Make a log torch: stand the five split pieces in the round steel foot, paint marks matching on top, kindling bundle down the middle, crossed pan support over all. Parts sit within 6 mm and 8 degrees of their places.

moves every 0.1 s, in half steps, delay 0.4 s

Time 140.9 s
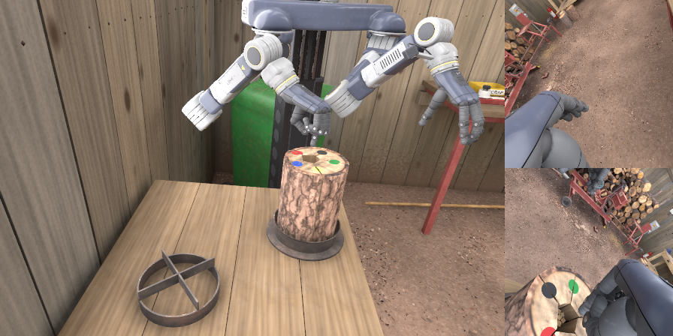C529 R541580426511598482591482463000t521544581i518547624m506543575r490540566l477538560e468584483 L621572434500600500455500589096t515512623i521394624m504394625r487393622l472396602e576574499

R502502503500506500500
R502510503500512500500
R499524503
R499536503500504500500e504522524
R501542502e505524525
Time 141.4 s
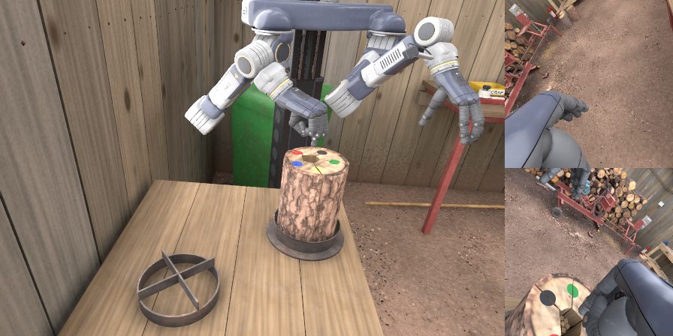C529 R541580426521597489587476456000t521544581i518547624m506543575r490540566l477538560e470588485 L621572434500600500455500589096t515512623i521394624m504394625r487393622l472396602e576574499

R501542502
R501532502
R502520503
hold
R499502503
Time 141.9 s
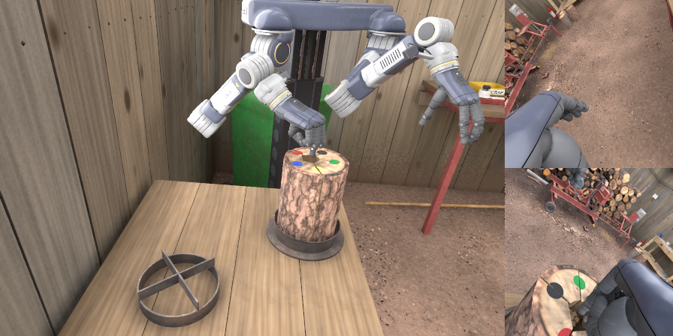C529 R541589426521597488584476451000t521544581i518546624m506543575r490540566l477538560e472594491 L621572434500600500455500589096t515512623i521394624m504394625r487393622l472396602e576574499

R496504505
R493504507i499502501
Ri499502501
R499504506500502500500
R501504504500516500500
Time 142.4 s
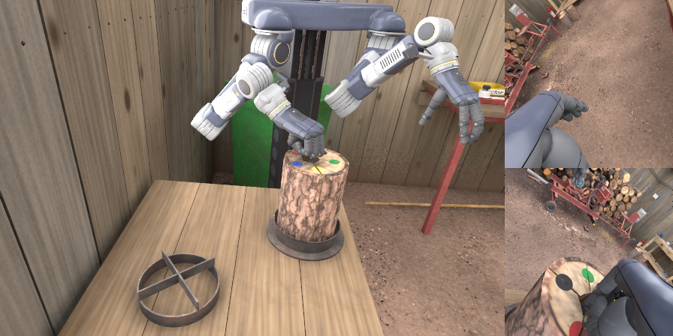C529 R541593426521597488584476451000t521544581i518547624m506543575r490540566l477538560e472596493 L621572434500600500455500589096t515512623i521394624m504394625r487393622l472396602e576574499

R499504503501532502500
R499504503501538502500
R499504503501540502500
R499504503501540502500
R501504502500536500500e509508503
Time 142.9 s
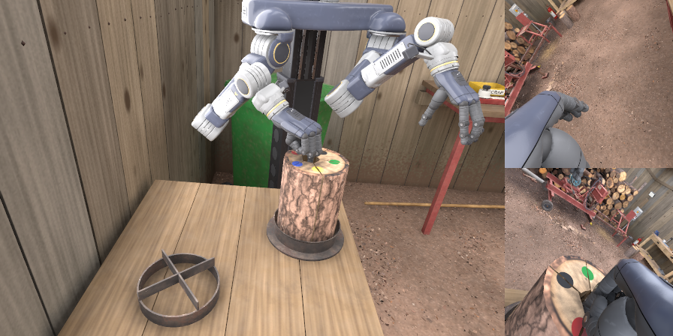C529 R540593427521597486579475444000t521544581i517548625m506543575r490540566l477538560e473598496 L621572434500600500455500589096t515512623i521394624m504394625r487393622l472396602e576574499

R503504498500522500500
R503504493501508502500
hold
R503502501
R501496502
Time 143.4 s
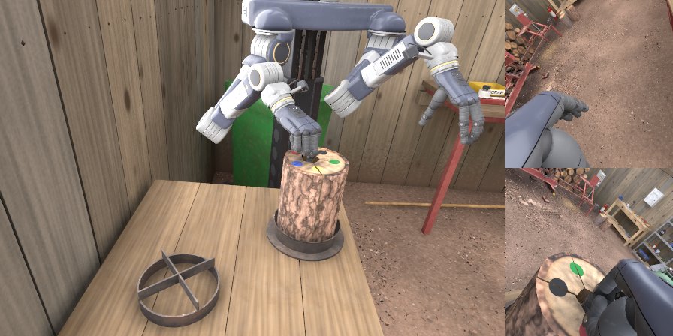C529 R540593426515597480556475421000t521544581i517548625m506543575r490540566l477538560e475601497 L621572434500600500455500589096t515512623i521394624m504394625r487393622l472396602e576574499

R501488502
R501472502i500501500
R502456503
R502448503
R501448504i500502501
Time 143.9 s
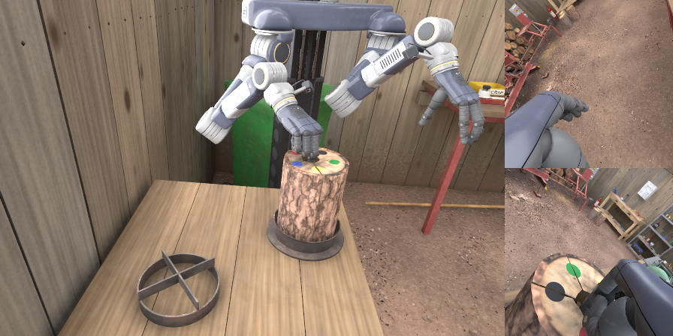C529 R540592425514597480554476420000t521544581i517547624m506543575r490540566l477538560e475600495 L621572434500600500455500589096t515512623i521394624m504394625r487393622l472396602e576574499

R502468503i500502501
R501488502
hold
hold
R502500503
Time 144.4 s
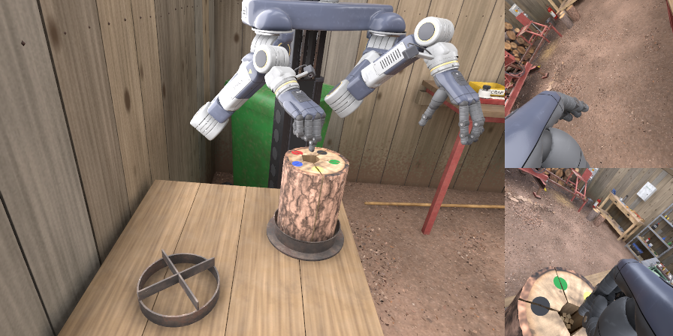C529 R540581425514597480554476420000t521544581i518546624m506543575r490540566l477538560e472592486 L621572434500600500455500589096t515512623i521394624m504394625r487393622l472396602e576574499

hold
hold
R504492502498492501500
R507488503498486501500
R508496502500484500500
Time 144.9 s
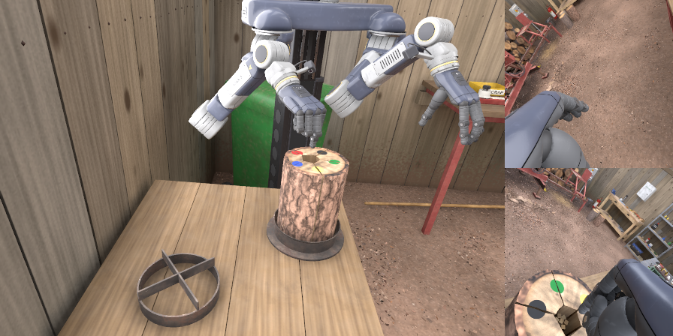C529 R540580425514597480554476420000t521544581i518548625m506543575r490540566l477538560e472592486 L621572434500600500455500589096t515512623i521394624m504394625r487393622l472396602e576574499

R508506502500486500500
R506506501499492498500
hold
hold
hold
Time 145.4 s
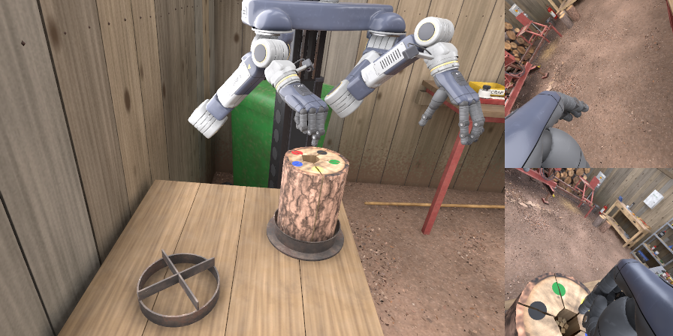C529 R541579425515597481561476425000t521544581i518548625m506543575r490540566l477538560e472591485 L621572434500600500455500589096t515512623i521394624m504394625r487393622l472396602e576574499

Rt500501502i499503501
Rt499498517i499517504m499501511
Rt497481538i501535504m499512532l501500500
Rt496458540i503543501m499542547
Rt496448525i505537498m501555539l501501500
Ri505527496m501548518
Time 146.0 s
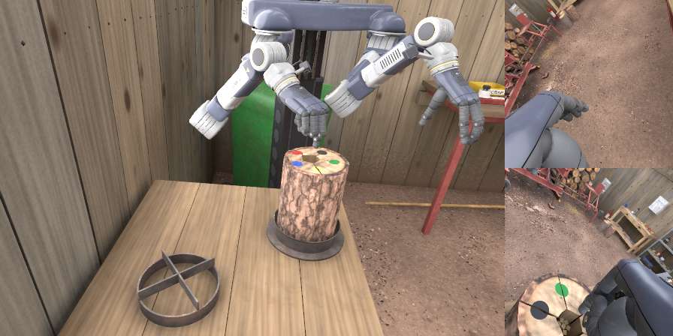C529 R542580425516597481564475427000t521544582i517550625m506543575r490540566l477538560e472592486 L621572434500600500455500589096t515512623i521394624m504394625r487393622l472396602e576574499

Ri504517496m501528502
Rt499493498l501500500
hold
R499498503t500506501i500495501m500496500
R491498497501502502500t500516501i500488501m500488500
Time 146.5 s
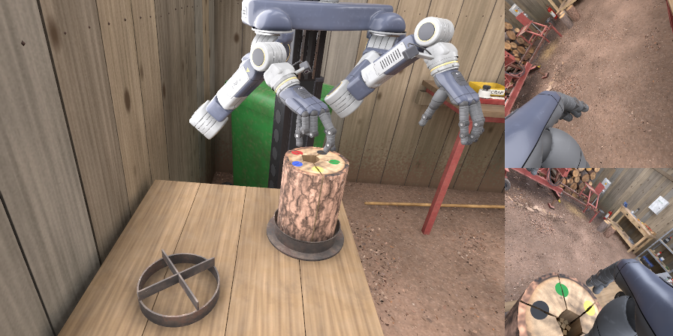C529 R542580425516597481564475427092t516492624i522600626m506599627r490540566l478539560e472592486 L621572434500600500455500589096t515512623i521394624m504394625r487393622l472396602e576574499

R479498487502506503500i500487501m500488500e489488498
R465496473504512502500t500511500i500489500m500488500e486482497
R451492463504518502500t500512500i500489500m500488500
R433492451505524504500t500514500i500489500m500488500
R421494440506530505500t500513500i500490500m500488500
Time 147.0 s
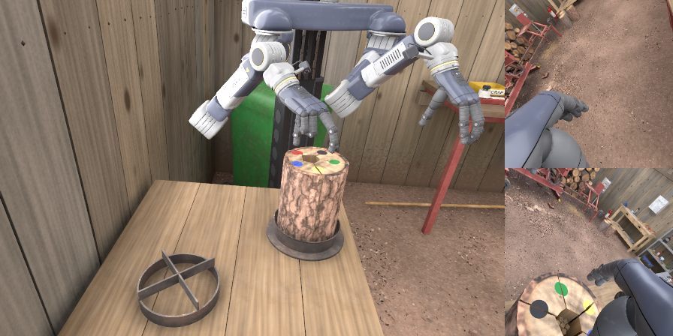C529 R540580424515597482563476426083t515499625i523596626m506598625r490540566l479539560e471590486 L621572434500600500455500589096t515512623i521394624m504394625r487393622l472396602e576574499

R413498433506532505500t500503500i500490500m500489500
R410504431508532504500t500502500i500495500m500495500e484472491
R410512431508532504500t500498500i500499500m500499500e486474490
R410520431507532503500t500505499i500498499m500498499r500500499l500500499e492480491
R411530432507532503500t500502500i500498500m500498500r500501500l500500499
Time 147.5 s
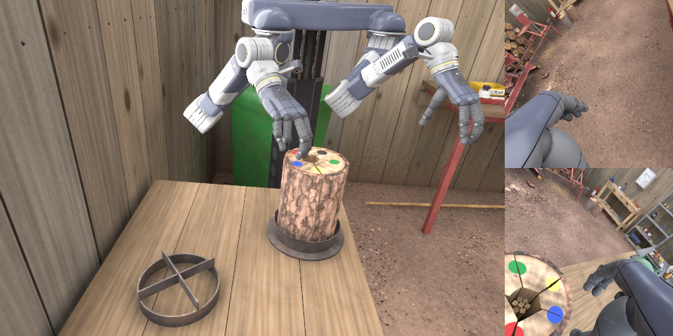C529 R522579410508598485546482413047t515518625i523580626m506580626r490540566l479539560e468585484 L621572434500600500455500589096t515512623i521394624m504394625r487393622l472396602e576574499

R413540433507532503500t500505499i500496499m500497499r500500499
R418550437507530503500t501512498i500492499m500493499r500500498l500500498
R424558441507528503500t499500500i501500500m501500500r500500501l500500501
R430566446506526501500t499497501m500502501r500500501e510492483
R436570452504524502500i500504501
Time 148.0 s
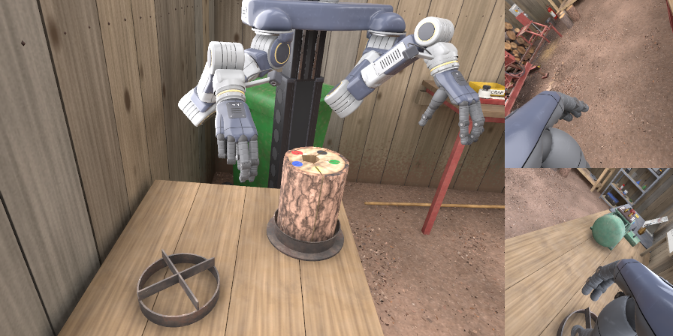C529 R496585391502600491517491402039t515520624i523574625m506574625r490540566l479539559e466579481 L621572434500600500455500589096t515512623i521394624m504394625r487393622l472396602e576574499

R445576458504520502500
R458580466503516501500t500499500
R473578477500510500500
R484570487500506500500
R494552495
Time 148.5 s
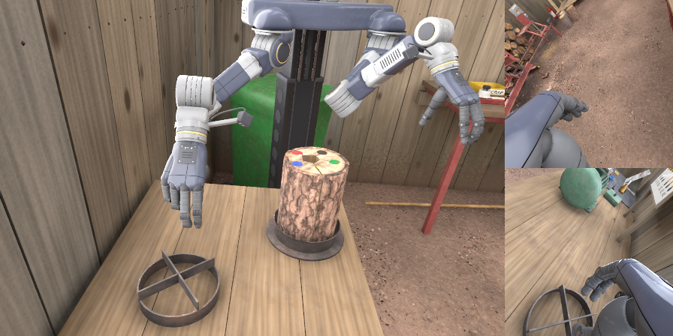C529 R475603375500600498492498400038t515521624i524574625m506574625r490540566l478539560e470577476 L621572434500600500455500589096t515512623i521394624m504394625r487393622l472396602e576574499

R500532500498502501500
R504514502
R502502503
hold
hold
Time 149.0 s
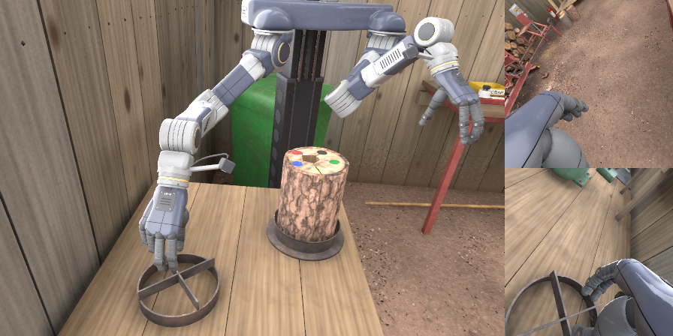C529 R468622370501600500485500401038t515520624i523574626m506574625r490540566l478539560e474581474 L621572434500600500455500589096t515512623i521394624m504394625r487393622l472396602e576574499

R504506502
R504514502
R503524501
R501532502
R502534503
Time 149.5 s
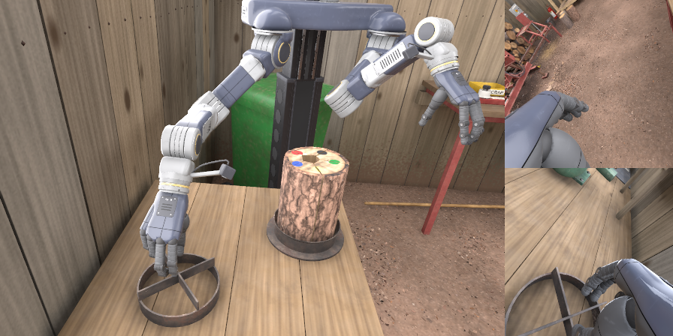C529 R468624370500600500485500401038t515520624i523574626m506574625r490540566l478539560e474581474 L621572434500600500455500589096t515512623i521394624m504394625r487393622l472396602e576574499

R502534503t500504500i500495500m500496500
R501526502t500505500i500494500m500495500e504500495
R501518502t500505500i500494500m500495500
R501506502500502500500t500504500i500494500m500495500
Rt500504500i500494500m500495500
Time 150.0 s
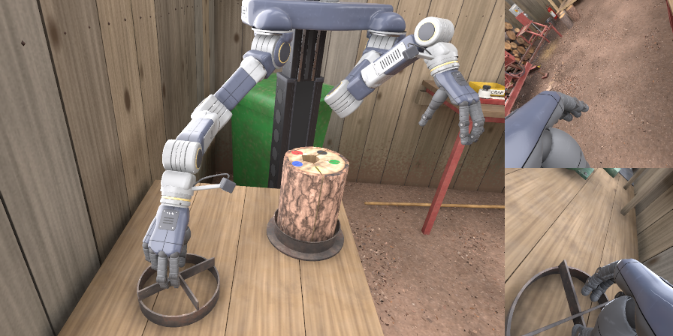C529 R469632370500600500485500401038t515520624i523574626m506574625r490540566l478539560e476583475 L621572434500600500455500589096t515512623i521394624m504394625r487393622l472396602e576574499

Rt500504500i500494500m500495500
Rt500504500i500494500m500495500
Rt500505500i500494500m500495500
Rt500499500i500498500m500494500
R501498504t501511497i499494498m500495498r500500499l501500499
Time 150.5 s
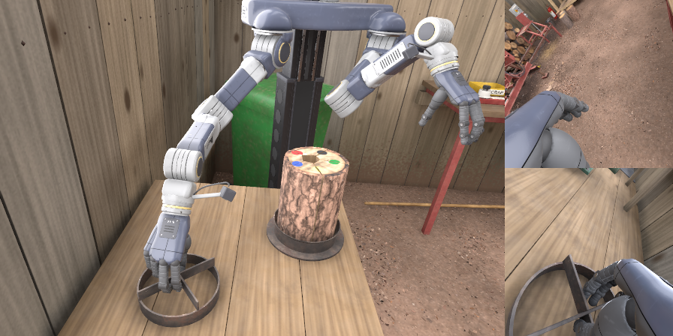C529 R469636370500600500484500401021t515528624i524563626m506565626r490540566l478539560e477584474 L621572434500600500455500589096t515512623i521394624m504394625r487393622l472396602e576574499

Rt502523492i498488495m500491495r500500497l501500497
Rt503532487i497484493m499487492
Rt503529488r500500497l501500497
Rt503529488i498484494m499486493r500500497l501500497
Rm499485493r500500497
Ri498485494r500500497l500500498
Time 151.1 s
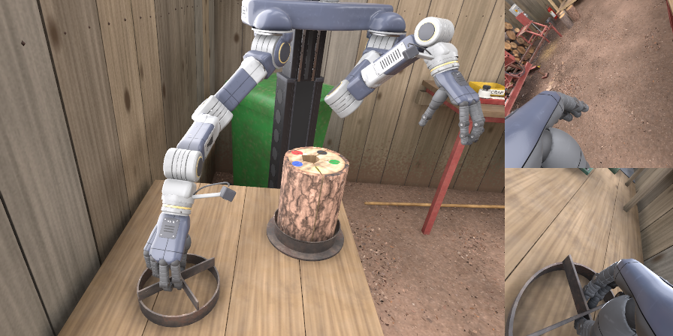C529 R469636370500600500484500401013t516531624i523559625m507561625r490540564l479539558e476584474 L621572434500600500455500589096t515512623i521394624m504394625r487393622l472396602e576574499

Rt502529488r500500497l500500498
R502492503
R502486503r500501498l500501498
R506468505498498501500
R511444509498496501500
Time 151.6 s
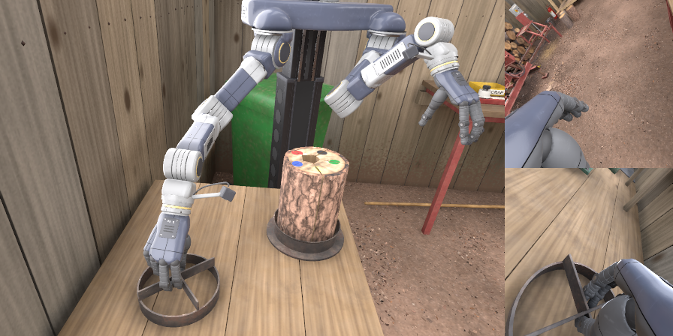C529 R469636370500600500484500401012t516532624i523558625m506561625r490540560l479539554e476584474 L621572434500600500455500589096t515512623i521394624m504394625r487393622l472396602e576574499

R523420516500492500500r499501499l500501499
R534398525500486500500
R547390533500482500500e477482509
R556392539500478500500i499485494r500501499l500501499e477480506
R561392543500476500500e482478502
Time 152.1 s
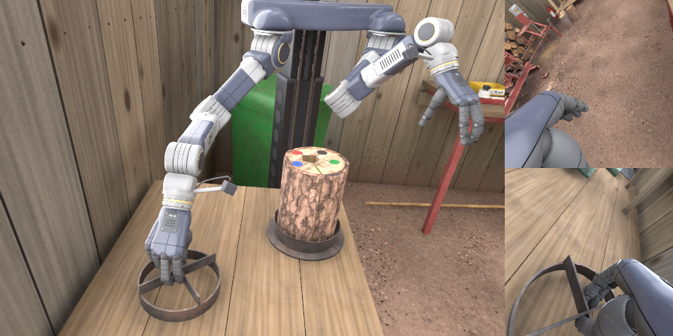C529 R470629371500600500486500401012t515532624i522558625m506561625r491540558l479540552e474583476 L621572433500600500455500589096t515512623i521394624m504394625r487393622l472396602e576574499

R563392547502474499500e485472496
R566394547502472499500i498486494r500502499e487468492
R569396548500472500500e491464487
R574402552500472500500e496466483
R579414555502468499500e499470481
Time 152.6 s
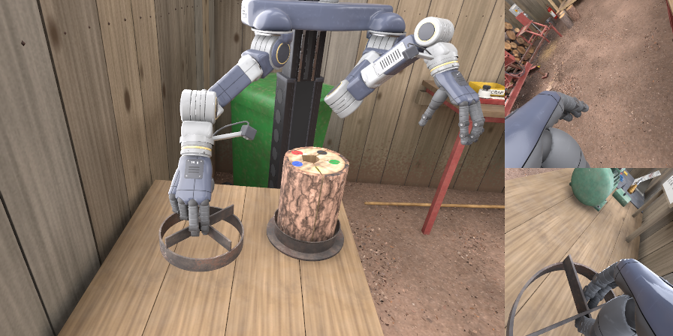C529 R484601381500600499505499400012t515532624i523558625m506561625r490542556l478542551e468579478 L621572434500600500455500589096t515512623i521394624m504394625r487393622l472396602e576574499

R586434560502466499500e503478483
R595454566502462499500e508492487
R602472571502460499500e514500485
R603488573502458499500e518510488
R603498573500458500500e523516487
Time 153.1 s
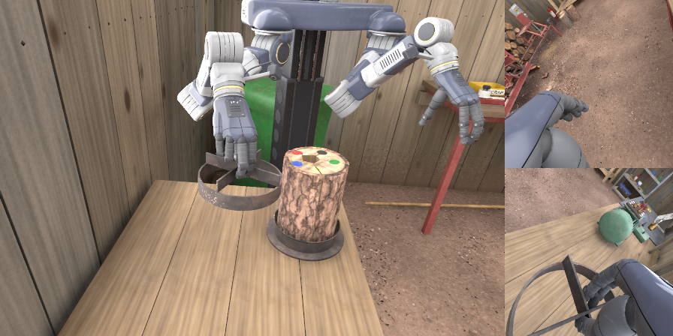C529 R504577394500600499533499406012t515532624i523558625m506561625r490543555l478542551e467571475 L621572434500600500455500589096t515512623i521394624m504394625r487393622l472396602e576574499

R600502570500460500500e525512483
R588502561502466499500e524508482
R567498549502472499500e520502484
R544496533502482499500
R525496519500490500500
